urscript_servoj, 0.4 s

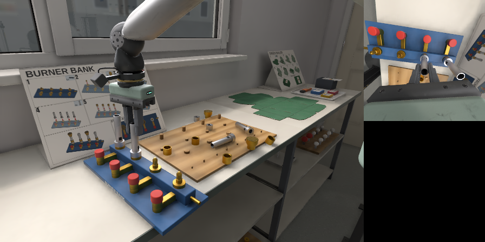R joints 27 56 -16 68 16 57 98, 570 -385 127, 0 0 -100, 60 -80 0, 19. Torso joints 544. Base. Camera 655 156 358, -35 -86 -36, -93 37 1
servoj([0.4758, 0.9853, -0.2811, 1.1907, 0.2805, 1.0014, 1.7162])
rq_move(210)
set_torso([0.544])
set_base([0.000, 0.000, 0.0000])

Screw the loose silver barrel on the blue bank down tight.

servoj([0.3918, 1.0155, -0.4455, 1.1850, 0.4431, 1.0323, 2.3731])
rq_move(254)
set_base([0.000, 0.000, 0.0001])
